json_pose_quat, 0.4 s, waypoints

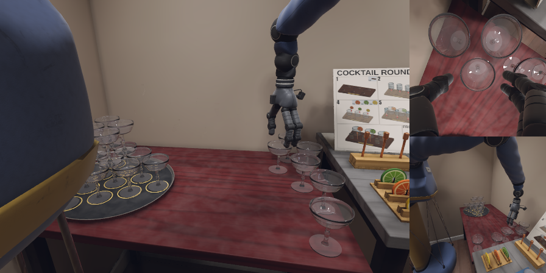R 861 -407 142, 0 0 -100, -89 -45 0, 103, tips 0 -64 177, 15 62 178, -15 62 178. Camera -13 -315 446, 92 20 -34, 21 -98 -3
{"arm": {"position": [0.861, -0.407, 0.142], "rotation": [0.001, -0.853, 0.522, 0.000], "gripper": 0.103, "thumb": [0.000, -0.064, 0.177], "index": [0.015, 0.062, 0.178], "middle": [-0.015, 0.062, 0.178]}}

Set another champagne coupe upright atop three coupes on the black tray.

{"arm": {"position": [0.861, -0.406, 0.122], "rotation": [0.001, -0.852, 0.523, -0.002], "gripper": 0.091, "thumb": [0.000, -0.056, 0.177], "index": [0.015, 0.056, 0.178], "middle": [-0.015, 0.057, 0.178]}}
